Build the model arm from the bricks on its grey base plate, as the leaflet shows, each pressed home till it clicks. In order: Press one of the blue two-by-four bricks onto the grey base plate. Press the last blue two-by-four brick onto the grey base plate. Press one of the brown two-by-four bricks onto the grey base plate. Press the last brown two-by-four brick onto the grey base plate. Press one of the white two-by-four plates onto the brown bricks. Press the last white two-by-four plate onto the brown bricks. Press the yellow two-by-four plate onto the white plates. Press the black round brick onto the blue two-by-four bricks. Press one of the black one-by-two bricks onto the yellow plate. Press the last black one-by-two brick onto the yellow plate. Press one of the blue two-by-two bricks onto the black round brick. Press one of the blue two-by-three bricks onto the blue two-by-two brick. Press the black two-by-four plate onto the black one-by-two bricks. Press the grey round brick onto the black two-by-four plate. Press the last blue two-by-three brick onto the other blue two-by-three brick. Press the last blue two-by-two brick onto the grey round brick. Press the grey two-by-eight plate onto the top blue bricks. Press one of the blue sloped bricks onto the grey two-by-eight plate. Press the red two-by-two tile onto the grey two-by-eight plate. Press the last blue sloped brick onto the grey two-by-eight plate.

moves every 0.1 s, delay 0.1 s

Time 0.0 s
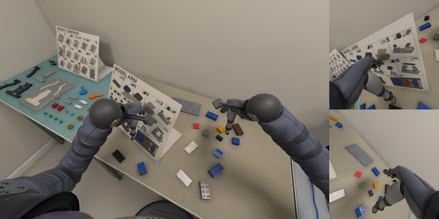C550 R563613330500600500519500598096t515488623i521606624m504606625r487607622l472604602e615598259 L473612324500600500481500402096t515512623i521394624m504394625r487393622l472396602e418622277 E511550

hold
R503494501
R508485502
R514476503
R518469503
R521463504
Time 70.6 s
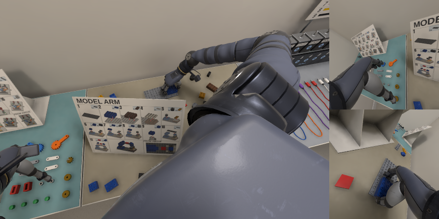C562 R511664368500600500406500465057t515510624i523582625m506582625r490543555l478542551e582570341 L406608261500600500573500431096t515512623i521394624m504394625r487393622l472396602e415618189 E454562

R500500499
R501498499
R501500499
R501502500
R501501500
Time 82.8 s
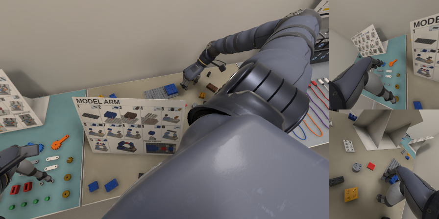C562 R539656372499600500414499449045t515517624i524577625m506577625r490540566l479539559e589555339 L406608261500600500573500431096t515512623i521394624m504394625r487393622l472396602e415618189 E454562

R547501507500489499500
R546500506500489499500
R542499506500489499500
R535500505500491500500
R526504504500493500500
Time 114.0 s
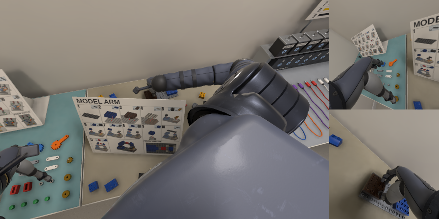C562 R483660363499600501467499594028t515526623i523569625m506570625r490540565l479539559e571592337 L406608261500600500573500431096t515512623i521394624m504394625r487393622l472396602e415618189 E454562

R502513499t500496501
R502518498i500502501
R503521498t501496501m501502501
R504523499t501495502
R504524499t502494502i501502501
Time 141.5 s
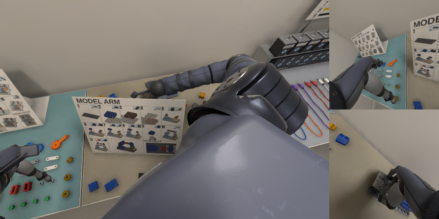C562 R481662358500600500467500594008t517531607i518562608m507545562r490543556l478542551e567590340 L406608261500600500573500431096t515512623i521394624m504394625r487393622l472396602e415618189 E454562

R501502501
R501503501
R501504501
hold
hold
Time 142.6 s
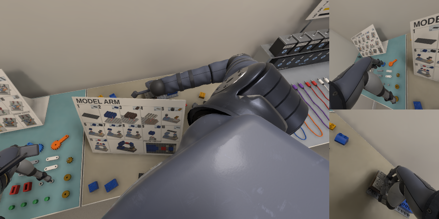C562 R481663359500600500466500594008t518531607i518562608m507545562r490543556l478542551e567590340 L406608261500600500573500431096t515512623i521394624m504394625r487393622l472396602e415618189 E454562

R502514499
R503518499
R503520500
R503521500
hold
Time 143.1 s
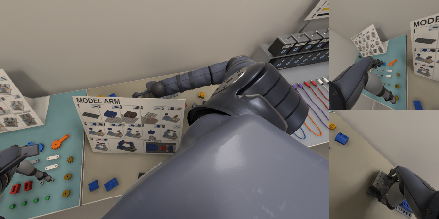C562 R481664360498600502466498594008t518531605i518563606m507545562r490543556l478542551e567591341 L405608261500600500573500431096t515512623i521394624m504394625r487393622l472396602e415618190 E454562

hold
hold
R502514500e497501501
R501508500
R500504500
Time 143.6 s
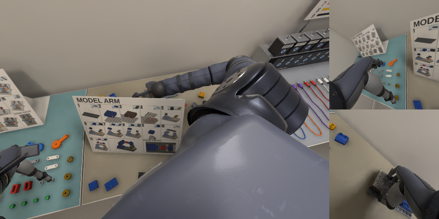C562 R481664360498600502466497594008t518531605i518563606m507545562r490543556l478542551e567590341 L405608261500600500573500431096t515512623i521394624m504394625r487393622l472396602e415618190 E454562

R500501500t500507497i501493498
R500501500t500502499i500498499
R500501499t500499499i500501499
Ri500502499
hold
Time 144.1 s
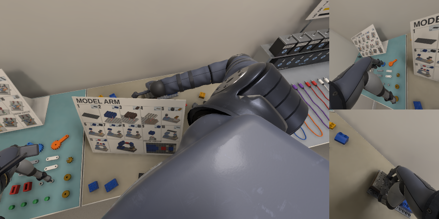C562 R481664359499600500466499594008t518531606i518563606m507545562r490543556l478542551e567590340 L406608261500600500573500431096t515512623i521394624m504394625r487393622l472396602e415618189 E454562

hold
hold
R500497500
R501495499
R501494498t500499500m500500501
R501495498i500500501m500499505r500500503l500499501
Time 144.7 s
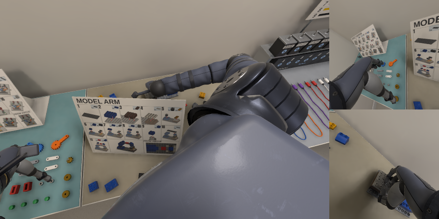C562 R482663358500600500466500594010t518530605i518564606m507545562r490543556l478542551e567589340 L406608261500600500573500431096t515512623i521394624m504394625r487393622l472396602e415618189 E454562

Rt500499501i500501502m500499506r500498506l501498505
Rm500500506r500496505l500498504
Rt500503501i500497501m500499508r500498507l501498507
Rt500505500i500496500r500499505l500499505
Ri500495500
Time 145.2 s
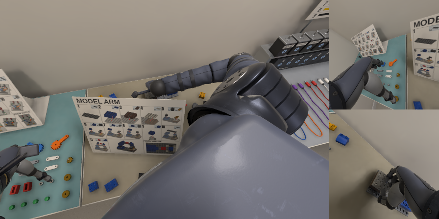C562 R482662358500600500466500594010t518529606i518565608m507544571r490540563l478539556e568589340 L406608261500600500573500431096t515512623i521394624m504394625r487393622l472396602e415618189 E454562

Rt500503500i501495500
Ri501495500
Rt500501500i501495500
Rt500502500i500495500
Rt500503500i500495500
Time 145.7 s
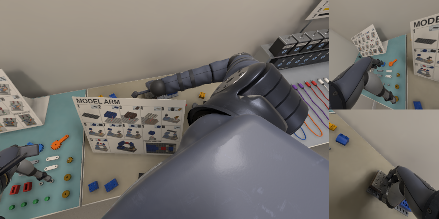C562 R482662358500600500466500594001t518534607i519557608m507543575r490540566l478539559e568589340 L406608261500600500573500431096t515512623i521394624m504394625r487393622l472396602e415618189 E454562

Rt500503500i500496500
Rt500503500
Rt500503500
R500503499t500504500
R500506499t500505500
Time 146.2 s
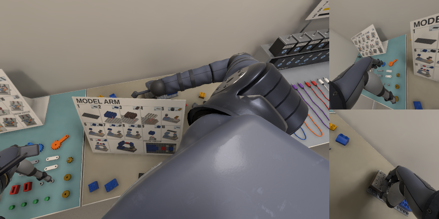C562 R482662358500600500466500594000t518538607i519552608m507543575r490540566l478539559e568589340 L406608261500600500573500431096t515512623i521394624m504394625r487393622l472396602e415618189 E454562

R500508500t500501499i500498499
R501509500t500503498i501495497m500500498r500500499l501500499
R502513500t501506496i502492495m500500497r500500497l501500497
R503518499t501509496i502490495m500500497
R503520499t501508497m500500497r500500497l501500497
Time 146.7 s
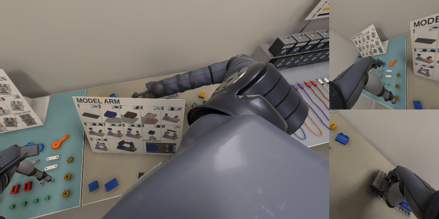C562 R481664359499600501466498594000t518541604i520551606m507543572r490540564l479539558e567590340 L406608261500600500573500431096t515512623i521394624m504394625r487393622l472396602e415618190 E454562

R503522498m500500497r500500497l501501497
R503522498m500500497
Rm500500497r500500497l500500498
Ri501491497m500500497r500500497l500500498
Rm500500497l500500498
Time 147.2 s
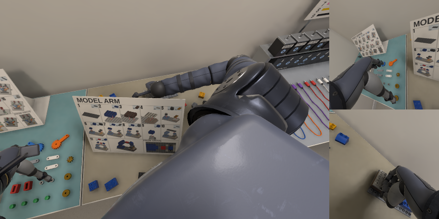C562 R481664360498600501466498594000t518541603i520551605m507543568r490540560l479540554e567590341 L405608261500600500573500431096t515512623i521394624m504394625r487393622l472396602e415618190 E454562

R503521498m500500497r500501498l500501498
R501515497t500506500i500493499
R500509497t499505501i499495500m500501499r500501499l500501500
R500504497t500503501i499496500m500501501r499502500
R500501498t500504500i499496499l500500501
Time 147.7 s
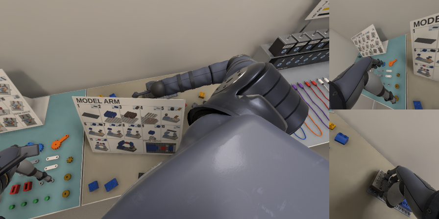C562 R481663358499600501466499594000t518540604i520550606m507544564r490541558l479541552e567590340 L406608261500600500573500431096t515512623i521394624m504394625r487393622l472396602e415618189 E454562

R500500499t501505499i501495498r500501501l500500501
Ri501494497
Rt501506497
Ri501493496m500500499r500500499
Rt501507497l500500499
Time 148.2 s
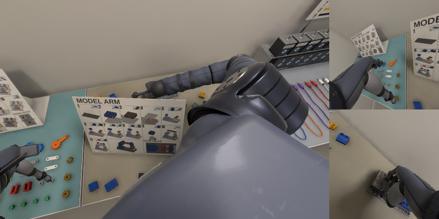C562 R481663358499600500466500594000t517541605i520551607m507544565r490542559l478541553e568590340 L406608261500600500573500431096t515512623i521394624m504394625r487393622l472396602e415618189 E454562

R500497500t502508496i502492495r500501498l500501499 L500500500
R500489500t501505498i501494497m500500497r500501497l500501498
R500481501t501500500i501499499
R500480500m499500500r499500500l501500500
R500483500m500500503r500499503l501499502
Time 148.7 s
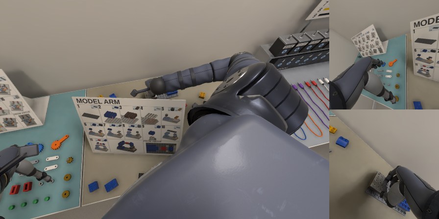C562 R482657358500600500466500594000t517540605i519551608m507545562r490543556l478542551e568588340 L406608261500600500573500431096t515512623i521394624m504394625r487393622l472396602e415618189 E454562

R500491500m500500504l501499503
R500498500t500501499m500500503r500499503
Ri500499499m500499502l500499502
hold
Rm500500501r500500501
Re496491507
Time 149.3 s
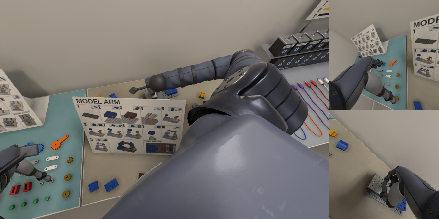C562 R481654358500600500466500594000t518540605i520551607m507544567r490542560l478540554e569586341 L406608261500600500573500431096t515512623i521394624m504394625r487393622l472396602e415618189 E454562

Re494484512
R499499501e493484512
Rt500501500i500498499e493486510
Re493485510
Re493486509
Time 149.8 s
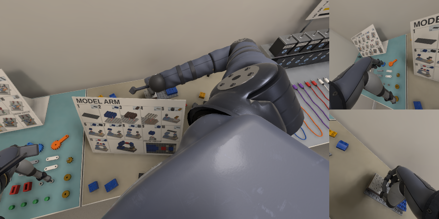C562 R481654358500600500466500594000t518539605i520551607m506544568r490542560l478540555e566580346 L406608261500600500573500431096t515512623i521394624m504394625r487393622l472396602e415618189 E454562

R501500500e493485509
Re492486508
Re494489506
hold
hold
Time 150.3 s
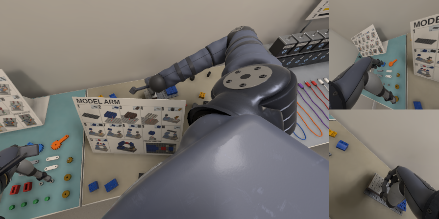C562 R482654358500600500466500594000t517539606i520551607m506544568r490542560l478540555e562572350 L406608261500600500573500431096t515512623i521394624m504394625r487393622l472396602e415618189 E454562

hold
R492498504500497500500t500501500i500500499m500500501
R482498509500493499500t500495502i499506501m500500503r500500502l501500502
R472503513500490499500t500490501i498513501m500500505r500498504l501499503
R465510514500489500500t500488500i498514500m500500505l501498503
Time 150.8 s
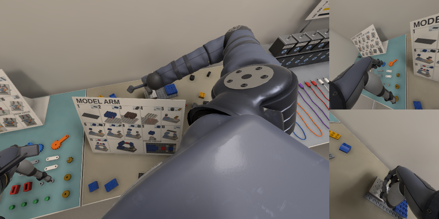C562 R476654360501600500460501591000t517537607i519555608m506544570r490541561l479540556e560572351 L406608261500600500573500431096t515512623i521394624m504394625r487393622l472396602e415618189 E454562

R458513513501488500500t500492500m500500502r500499503l500499502
R453512509501488500500m500500502r500500502l500500502e462510504
R451509504500490501500t500499500e459508503
R450507500500492501500
R451505497500493500500
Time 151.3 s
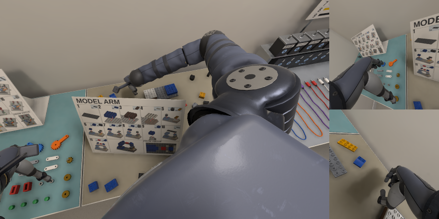C562 R452660365501600500442500581013t517527606i518567607m507544574r490540566l479539559e542577353 L406608261500600500573500431096t515512623i521394624m504394625r487393622l472396602e415618189 E454562

R450503495501493500500
R450501494501494501500
R451500492500495501500e456504491
R451498490500496500500e455501488
R452497489500497500500e456502485
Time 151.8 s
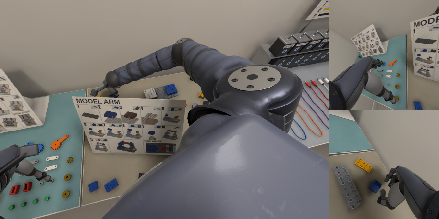C562 R424661362500600500433500574013t517527606i518567607m507544574r490540566l479539559e518582350 L406608261500600500573500431096t515512623i521394624m504394625r487393622l472396602e415618189 E454562

R457497489501498501500e461502484
R463498490501498501500
R473503492
R482506494
R491505497
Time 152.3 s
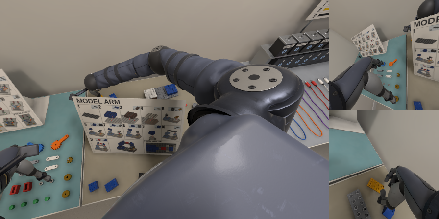C562 R405661357500600500430500571013t517527606i518567607m507544574r490540566l479539559e498583341 L406608261500600500573500431096t515512623i521394624m504394625r487393622l472396602e415618189 E454562

hold
hold
hold
R501506500500499500500
R500511500500498500500
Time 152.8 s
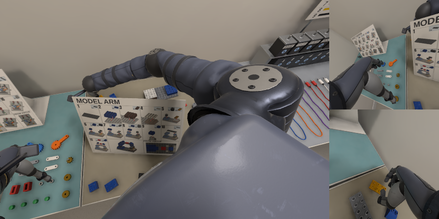C562 R403662356500600500430500571013t517527606i518567607m507544574r490540566l479539559e495584339 L406608261500600500573500431096t515512623i521394624m504394625r487393622l472396602e415618189 E454562

R500515499
R500515500
R501514500
R500510500
R501505500500500500500
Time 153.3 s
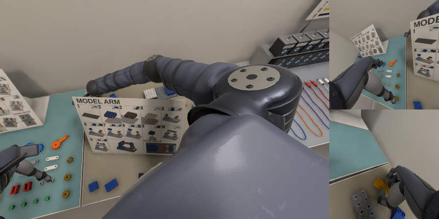C562 R403670356500600500429500570013t517527606i518567607m507544574r490540566l479539559e494587336 L406608261500600500573500431096t515512623i521394624m504394625r487393622l472396602e415618189 E454562

hold
hold
Rt500504500i500497501
Rt500505500i500496501
Rt500502500i500496501
R500502501i500499500
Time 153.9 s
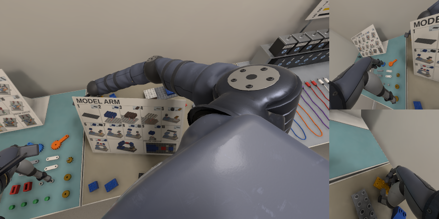C562 R403670356500600500429500570008t517531606i518564607m507544574r490540566l479539559e494588335 L406608261500600500573500431096t515512623i521394624m504394625r487393622l472396602e415618189 E454562

Rt500502498i500497498m500500498r500500498l500501499
Rt501507497i501495497m500500497r500500497l501500497
Rt501508496i501494497m500500497
Rt501509497i501492498m500500497r500500497l501500497
R500501500m500500497r500500497
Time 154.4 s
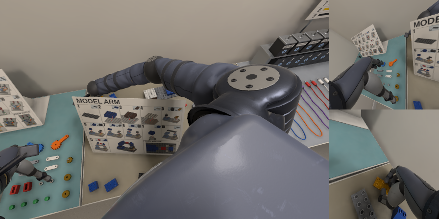C562 R403671356500600500429500570007t517531606i518563606m507544571r490540563l479539557e494588335 L406608261500600500573500431096t515512623i521394624m504394625r487393622l472396602e415618189 E454562

Ri501492497m500500497l500500498
Rt501510496i501491497m500500497r500500497l500500498
R500500500
R500490500m500500497r500501497l500501498
R500480500500499500500
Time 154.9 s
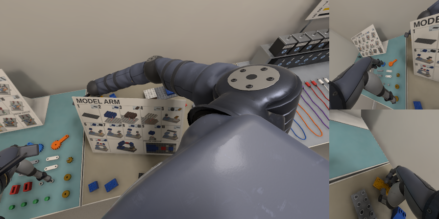C562 R403670356500600500429500570007t517531607i518563608m507544567r490540559l479539554e494588335 L406608261500600500573500431096t515512623i521394624m504394625r487393622l472396602e415618189 E454562

R500475503500496500500t501510495i502491495m500500497l500501498e506484514
R500477506500492500500t501507497i501493497r499501499
R500487510500487500500t501505498i501495498m500501498l500501499
R501499511499483500500r499502499
R507503512499482500500l500501500
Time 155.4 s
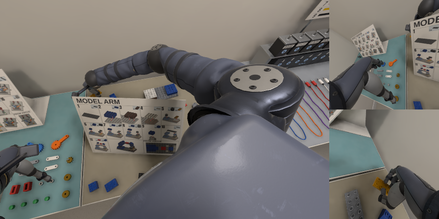C562 R403660359500600500419500558007t518531607i518562608m507545563r490541557l478541551e497582341 L406608261500600500573500431096t515512623i521394624m504394625r487393622l472396602e415618189 E454562

R514503511500483500500
R524502509500483500500t500507497i501494497
R532501507500482500500t501505498i501495498
R541500505500482500500t500506497i501494497
R548499503500483500500t501507497e545489518
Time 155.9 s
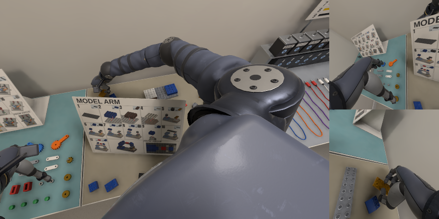C562 R415662364500600501404500528007t518531607i518562608m507545563r490542556l478542551e508579347 L406608261500600500573500431096t515512623i521394624m504394625r487393622l472396602e415618189 E454562

R551497501500484500500t501508496i502493496e547487516
R552495500499485500500t501509496i502492496e547488512
R552494498499485500500t501510495i502491495
R551493497499486500500i501490495l500500499
R551493497499487499500
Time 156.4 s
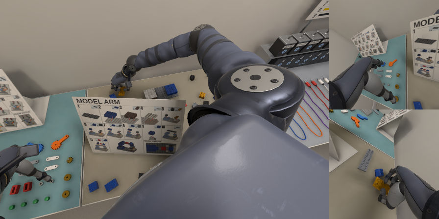C562 R442659365499600501400499499007t518531607i518563608m507545563r490542556l478542551e533574355 L406608261500600500573500431096t515512623i521394624m504394625r487393622l472396602e415618189 E454562

R552493497499487499500
R552493496499487499500
R550494496500487500500
R546496496500488500500
R539500496499490499500
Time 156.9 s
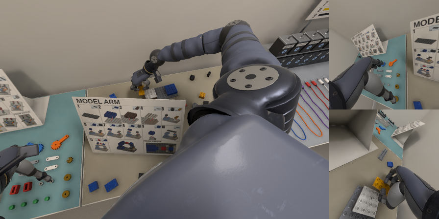C562 R470656363499600501403500476007t518531607i518562608m507545563r490543556l478542551e557569353 L406608261500600500573500431096t515512623i521394624m504394625r487393622l472396602e415618189 E454562

R526507498499493499500
R513513499t501509496i502492496
R504510500t500506497i501494497r500501499
R501504500t500505498i501495498
Rl501500501
